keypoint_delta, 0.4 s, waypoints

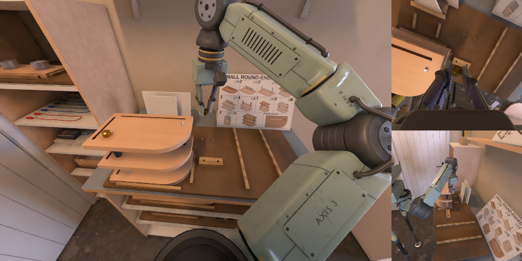R 31 223 385, -5 100 7, 96 3 28, 20. Base. Head 5 40. Camera 489, 0 64 77, 100 0 0

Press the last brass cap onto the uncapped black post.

R450500482528501489472499503 B499500500
